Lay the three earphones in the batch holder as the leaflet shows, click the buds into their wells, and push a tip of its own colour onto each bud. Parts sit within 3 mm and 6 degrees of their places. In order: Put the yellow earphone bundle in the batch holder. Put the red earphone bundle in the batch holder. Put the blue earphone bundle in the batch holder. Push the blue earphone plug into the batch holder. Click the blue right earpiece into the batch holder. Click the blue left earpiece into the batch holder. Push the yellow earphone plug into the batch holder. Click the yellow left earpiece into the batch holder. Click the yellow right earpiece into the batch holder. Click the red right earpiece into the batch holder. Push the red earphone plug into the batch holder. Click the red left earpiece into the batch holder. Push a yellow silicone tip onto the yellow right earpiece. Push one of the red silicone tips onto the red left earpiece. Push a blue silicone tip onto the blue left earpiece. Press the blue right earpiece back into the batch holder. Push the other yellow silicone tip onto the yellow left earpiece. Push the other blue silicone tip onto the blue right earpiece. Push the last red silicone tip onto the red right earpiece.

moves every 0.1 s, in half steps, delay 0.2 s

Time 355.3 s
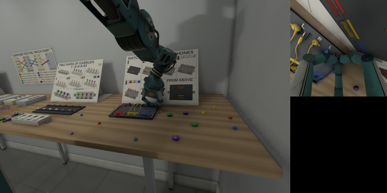C517 R506561403500600500599500490008t500488636i511506636m490506636e494484345

R509486494500516500500
R513494493500518500500
R509502496
R504506499
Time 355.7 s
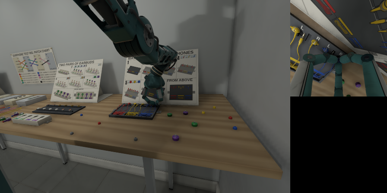C517 R507559402500600500598500481008t500488636i511506636m490506636e493488342

R500506500
hold
hold
Rt500502499i498498498m502499499
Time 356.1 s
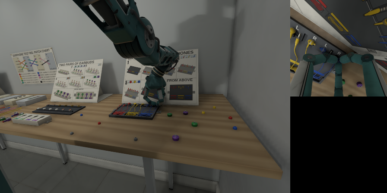C517 R508560401500600500597500477008t500488636i511506636m490506636e493489341

Rt500501500i499499500m501500500
Rt500499500i501500500m499500500
Rt500498500i501501500m499501500
Rt500497500i502501500m498501500
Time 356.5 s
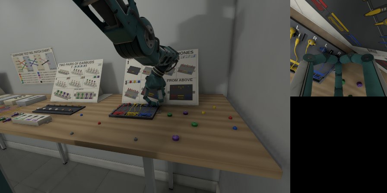C517 R508560401500600500597500477008t500488636i511506636m490506636e493489341

Rt500497500i503501500m497501500
hold
hold
Rm499501500
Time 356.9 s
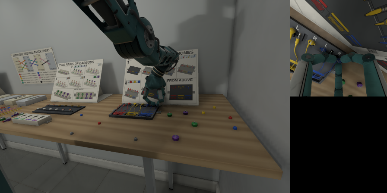C517 R508560401500600500597500477014t500484636i514508636m487507636e493489341

hold
hold
hold
hold
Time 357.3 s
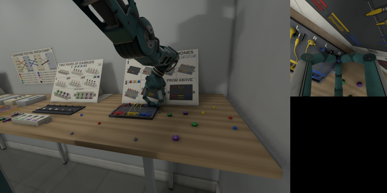C517 R508560401500600500597500477015t500484636i514508636m486508636e493489341

R500492500
R500484500
R500486500
hold
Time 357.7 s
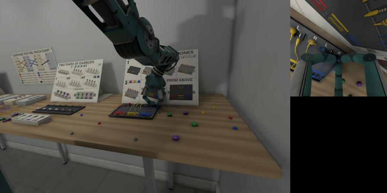C517 R508559402500600500597500477015t500484636i514508636m486508636e493489341

hold
hold
hold
hold
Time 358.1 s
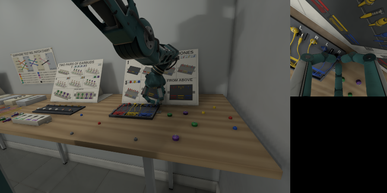C517 R508558402500600500597500477015t500484636i514508636m486508636e493489341

R501486496500504500500t500501500i499499500
R503474489500506500500i499500500
R506476482500506500500t500502499i497498498m503498499
R505488480500508502500t500502500i498499500m501499500
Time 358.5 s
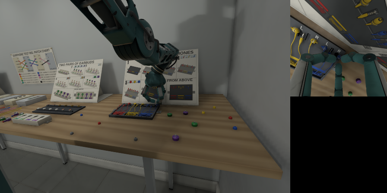C517 R508556401500600500597500476015t500484636i514508636m486508636e493490340

R505496486t500501500i499500500
Rt500502499i497498499m502499499
R500500500t500501500i500500501m500500501
Rt500501499i498499499m502499499
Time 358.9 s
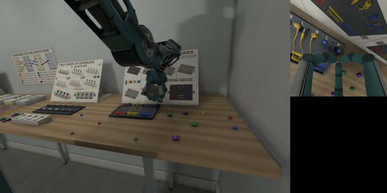C517 R509553398499600501596501472011t500486636i512507636m488507636e492494336

Rt500501501i499500501m501500501
Rt500501500i499499499m501499499
Rt500502499i497498498m503499498
Rt500501500i499500500m501500500
R499502502t500502499i497499499m502499499
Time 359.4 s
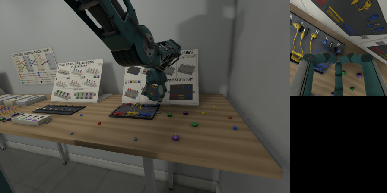C517 R509553398499600501596501472006t500488636i509505635m490506635e492494336

R496510516502504510500t500500501i501501502m500500502
R494520526505506519500
R497524521506506515500
R499526511504502507500
R499520502
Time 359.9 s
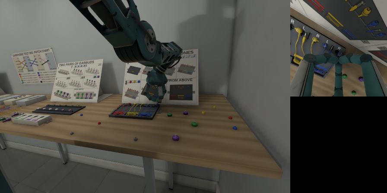C517 R508555401493600502595507470005t500489636i509505636m491505636e495490339

R500512500500500500500
R495510497
R491510498m498501502
R489508499
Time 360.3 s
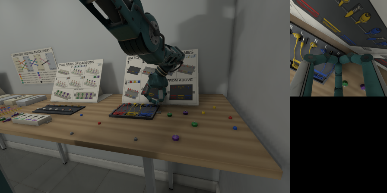C517 R508559403490599504595511469005t500489636i510506636m491505635e497487341

R487508499m498501503
R485510500
R484510500
R485512500m497502504
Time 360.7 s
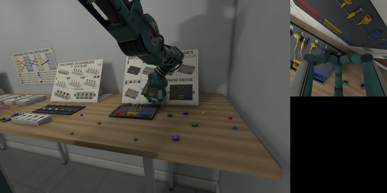C517 R508558403490599504594510469005t500489636i510506636m491505635e496488341

R489514497
R493514496m496502505
R495514495i499500502
R498510499
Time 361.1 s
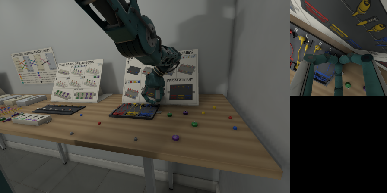C517 R505559404490599504595511469005t500489636i510506636m492505635e494488341

R496510499
Rm496502504
hold
hold
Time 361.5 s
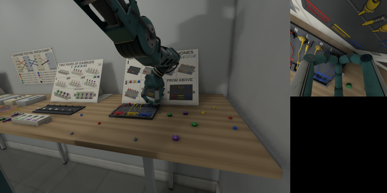C517 R504559404490599504595510469005t500489636i509505637m491505636e494489341

hold
R500484494497500497500t500497500i504502500m493504504
R505464488496500493500i505503500
R513464480497500488500i503502499m496502501
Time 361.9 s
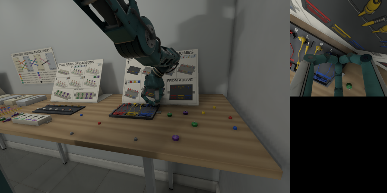C517 R504559404490599504595510469005t500489636i509505637m490506636e494489341

R518480475496500485500m501499498
R513494480m503498497
R504498493497500497500
hold
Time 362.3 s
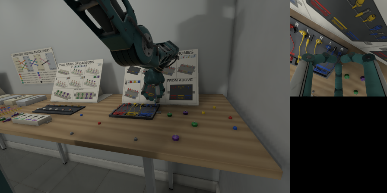C517 R507553399499600501595501469014t500486636i513507636m485508638e491495336

hold
R500500500
hold
hold
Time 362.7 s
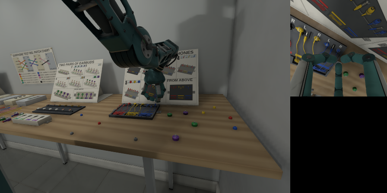C517 R507553399500600500595500469012t500486636i513507636m487507637e491494336

R497514513t500504500i496498500m505497500
R494524524
R493520520t500504500i496498500
Rt500504500i496498500m505497499
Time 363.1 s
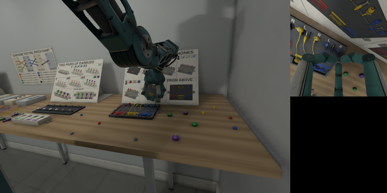C517 R507554400500600500595500469011t500487636i512507636m488507637e491494337

Rt500504500i496498500m505497499
Rt500504500i496498500m504498500
Rt500501499i498499498m502499498
Rt500503498i496498497m504497497
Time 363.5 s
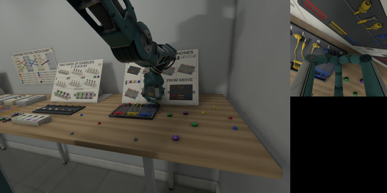C517 R506557403500600500595500469001t500491637i508505637m493504637e491491340

hold
R500502500m505497497
R500510500
R500518500
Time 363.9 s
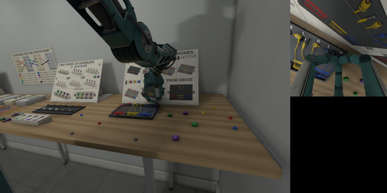C517 R506557402500600500595500469000t500492637i507504637m493504638e491491339

R500514500
R500506500
Rt500505497i495497497m506496496
hold
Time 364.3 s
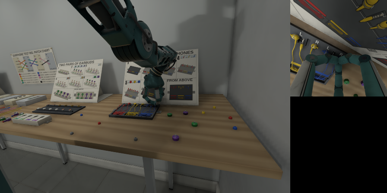C517 R506559402500600500595500469000t500492637i507504636m494504637e492491340

hold
R500510500
R500516500
R500518500
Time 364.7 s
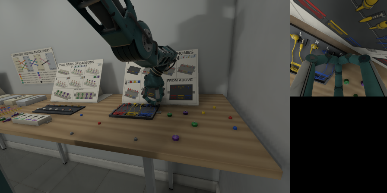C517 R506559403500600500595500469000t500492637i506504636m494504637e492491340

R500522498i495497496m507496495
Rt500506497i494496496m508496495
Rt500506496i493496495m508495494
R498512499t500507496m509495494
